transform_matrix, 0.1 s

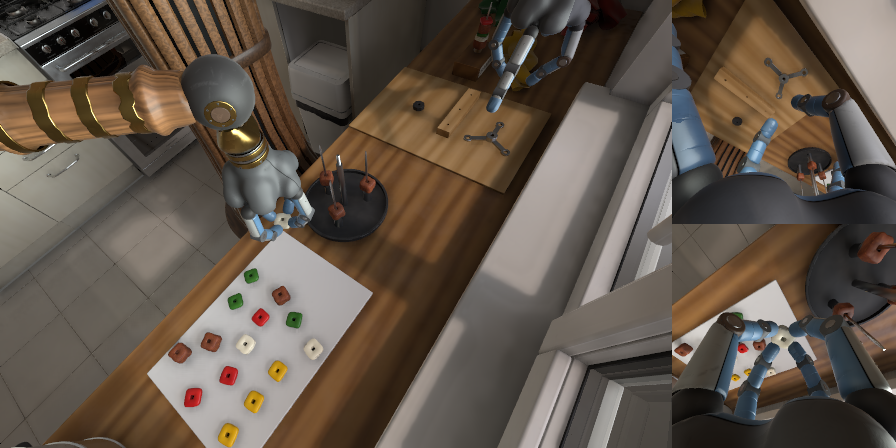R 561 -208 139, 0 0 -100, 89 46 0, 28, tips 0 -25 176, 23 0 176, 0 22 175, -23 0 176. L 675 367 198, 0 0 -100, 98 20 0, 36, tips 0 28 179, 146 0 157, 0 -28 179, -146 0 157. Camera 904 -294 637, -44 26 -86, 66 74 -11
right matrix: -0.462 0.887 0.002 0.561 0.887 0.462 0.001 -0.208 -0.001 0.002 -1.000 0.139; gripper: 0.028; thumb: 0.000 -0.025 0.176; index: 0.023 0.000 0.176; middle: 0.000 0.022 0.175; ring: -0.023 0.000 0.176
left matrix: -0.199 0.980 0.004 0.675 0.980 0.199 -0.001 0.367 -0.002 0.003 -1.000 0.198; gripper: 0.036; thumb: 0.000 0.028 0.179; index: 0.146 0.000 0.157; middle: 0.000 -0.028 0.179; ring: -0.146 0.000 0.157

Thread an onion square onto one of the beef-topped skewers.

right matrix: -0.318 0.948 0.002 0.569 0.948 0.318 0.000 -0.183 -0.001 0.001 -1.000 0.170; gripper: 0.013; thumb: 0.000 -0.023 0.175; index: 0.019 0.000 0.174; middle: 0.000 0.019 0.174; ring: -0.018 0.000 0.174
left matrix: -0.199 0.980 0.004 0.675 0.980 0.199 -0.002 0.367 -0.002 0.004 -1.000 0.198
